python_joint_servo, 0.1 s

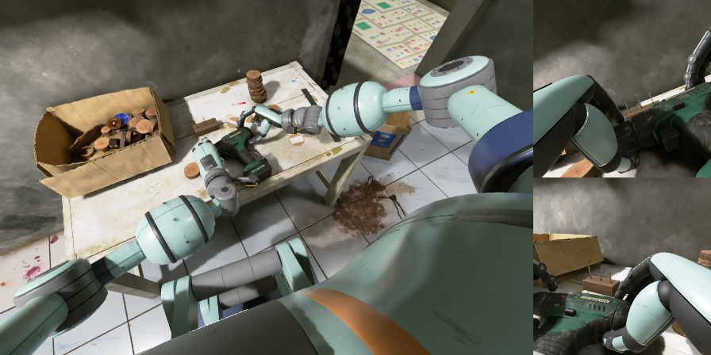R joints 69 39 -115 72 -123 -23 -121, 619 -130 37, 10 69 -72, 88 27 38, 42, tips 16 14 124, 23 71 126, 6 70 125, -10 43 55. L joints 35 12 -79 84 -43 -77 107, 575 -11 32, 67 -4 -74, -72 -26 -64, 27, tips 15 -17 124, 15 -75 125, 7 -44 74, -10 -40 66. Torso joints 187. Camera 110 -22 597, 50 -17 -85, -33 -95 0
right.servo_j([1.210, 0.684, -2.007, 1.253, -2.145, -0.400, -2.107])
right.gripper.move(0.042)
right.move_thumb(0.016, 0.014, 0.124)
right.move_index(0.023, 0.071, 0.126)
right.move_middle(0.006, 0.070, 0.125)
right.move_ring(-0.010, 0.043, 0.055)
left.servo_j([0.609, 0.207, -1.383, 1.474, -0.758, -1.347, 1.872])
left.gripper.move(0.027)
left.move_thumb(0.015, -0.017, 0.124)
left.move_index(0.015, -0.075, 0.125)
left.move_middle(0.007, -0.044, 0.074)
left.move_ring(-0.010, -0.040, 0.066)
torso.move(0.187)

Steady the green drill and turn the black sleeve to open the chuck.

right.servo_j([1.205, 0.684, -2.000, 1.252, -2.141, -0.399, -2.114])
right.gripper.move(0.028)
right.move_thumb(0.019, 0.041, 0.119)
right.move_index(0.022, 0.057, 0.123)
right.move_middle(0.005, 0.057, 0.120)
right.move_ring(-0.010, 0.042, 0.056)
left.servo_j([0.614, 0.210, -1.393, 1.468, -0.762, -1.345, 1.881])
left.gripper.move(0.030)
left.move_thumb(0.015, -0.016, 0.124)
left.move_index(0.015, -0.077, 0.125)
left.move_ring(-0.010, -0.040, 0.065)
